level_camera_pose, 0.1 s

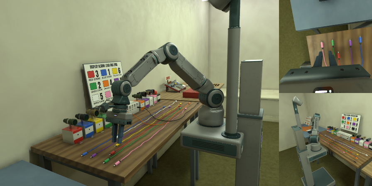R -116 344 789, -14 97 -21, -83 0 55, 20. Base. Camera 440, -1 18 98, 100 5 0
R471586447486597479417500555020 B500500500

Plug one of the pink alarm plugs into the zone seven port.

R471592441487597479415500552020
